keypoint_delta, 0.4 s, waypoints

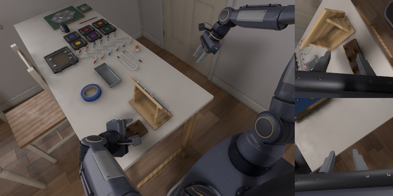R 195 604 691, -50 87 -7, -14 0 99, 42. L -122 582 295, 26 73 63, 3 65 -76, 62. Camera 749, -8 80 60, 100 10 0

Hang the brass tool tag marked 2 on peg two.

R500499500 L510509522449511485493533476
